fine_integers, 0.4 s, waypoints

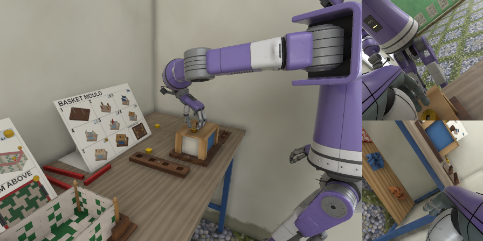R 96 -202 769, 31 -18 -93, 80 58 16, 96, tips 15 -12 123, 21 106 124, 4 106 125, -13 107 122. L 428 215 949, -9 -3 -99, 93 36 -10, 27, tips 14 -25 124, 24 -68 125, 5 -67 126, -10 -43 56. Base. Camera -193 823 1303, 71 -61 -36, -64 -77 4
9630,-20152,76910,12956,24518,-211,9600,1503,-1208,12306,2110,10568,12423,398,10635,12531,-1252,10672,12161,42755,21482,94889,-17454,-25384,1273,2728,1440,-2539,12442,2435,-6802,12533,546,-6731,12557,-1016,-4273,5601,0,0,0

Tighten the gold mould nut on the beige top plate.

9606,-20115,76895,12959,24522,-213,9600,1492,-1200,12307,2113,10562,12425,393,10631,12533,-1256,10666,12164,42681,21540,95318,-6920,-30379,1486,3333,1441,-2214,12446,2422,-7086,12535,646,-7114,12559,-1011,-4071,6461,-7,24,1
